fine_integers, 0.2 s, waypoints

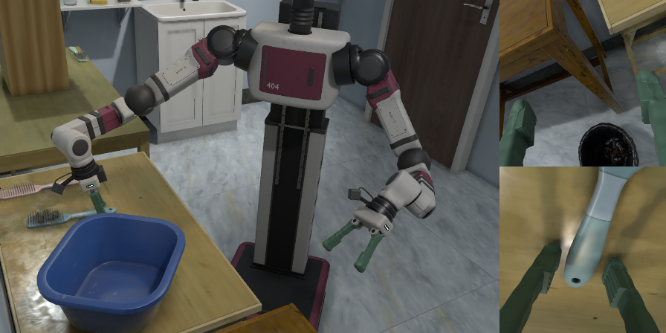R 443 -438 19, -13 18 -97, -81 -59 0, 44. L 533 234 112, 65 -48 -59, -70 -68 -22, 100. Camera 1482 229 850, -84 -20 -50, -27 96 6
44284,-43791,1904,-26957,13630,3094,4363,53273,23405,11226,23967,-11699,13229,10000

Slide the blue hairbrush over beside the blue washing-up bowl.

44296,-43794,1888,-26955,13630,3096,363,53280,23403,11224,23966,-11698,13232,10000
